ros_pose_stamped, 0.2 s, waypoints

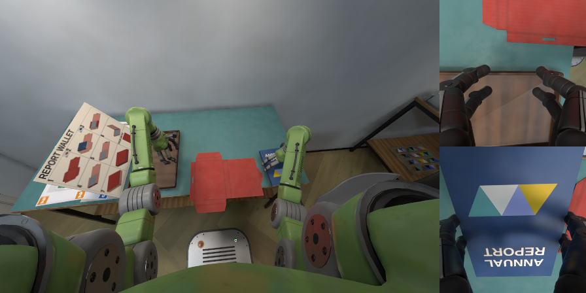R 446 -355 37, 0 0 -100, -7 100 0, 126, tips 18 -80 143, 18 79 143, -18 79 143, -18 -81 143. L 519 199 105, -9 -26 -96, -100 -1 9, 66, tips 18 41 147, 18 -41 147, -18 -41 147, -18 40 146. Base. Head -5 55. Camera 105 -6 743, 57 -5 -82, -9 -100 0
right_pose: {position: {x: 0.4461, y: -0.3545, z: 0.0370}, orientation: {x: 0.037, y: -0.999, z: 0.001, w: 0.000}}
right_gripper: {position: 0.1261}
right_thumb: {thumb_x: 0.0184, thumb_y: -0.0803, thumb_z: 0.1426}
right_index: {index_x: 0.0184, index_y: 0.0788, index_z: 0.1433}
right_middle: {middle_x: -0.0184, middle_y: 0.0788, middle_z: 0.1434}
right_ring: {ring_x: -0.0184, ring_y: -0.0806, ring_z: 0.1426}
left_pose: {position: {x: 0.5188, y: 0.1988, z: 0.1049}, orientation: {x: 0.706, y: -0.694, z: 0.061, w: 0.124}}
left_gripper: {position: 0.0659}
left_thumb: {thumb_x: 0.0183, thumb_y: 0.0410, thumb_z: 0.1465}
left_index: {index_x: 0.0184, index_y: -0.0409, index_z: 0.1467}
left_middle: {middle_x: -0.0184, middle_y: -0.0408, middle_z: 0.1467}
left_ring: {ring_x: -0.0184, ring_y: 0.0404, ring_z: 0.1464}
base: {forward: 0.0000, left: 0.0000, turn_left: 0.000}
head: {pan: -0.088, tilt: 0.959}

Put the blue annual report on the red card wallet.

right_pose: {position: {x: 0.4464, y: -0.3498, z: 0.0573}, orientation: {x: 0.032, y: -0.999, z: 0.000, w: 0.001}}
right_thumb: {thumb_x: 0.0184, thumb_y: -0.0591, thumb_z: 0.1493}
right_index: {index_x: 0.0184, index_y: 0.0460, index_z: 0.1512}
right_middle: {middle_x: -0.0184, middle_y: 0.0442, middle_z: 0.1513}
right_ring: {ring_x: -0.0184, ring_y: -0.0418, ring_z: 0.1512}
left_pose: {position: {x: 0.5187, y: 0.1983, z: 0.1057}, orientation: {x: 0.706, y: -0.694, z: 0.061, w: 0.124}}
left_gripper: {position: 0.0663}
left_thumb: {thumb_x: 0.0183, thumb_y: 0.0412, thumb_z: 0.1466}
left_index: {index_x: 0.0184, index_y: -0.0412, index_z: 0.1468}
left_middle: {middle_x: -0.0184, middle_y: -0.0405, middle_z: 0.1467}
left_ring: {ring_x: -0.0184, ring_y: 0.0405, ring_z: 0.1464}
base: {forward: -0.0004, left: -0.0002, turn_left: 0.000}
head: {pan: -0.090, tilt: 0.959}
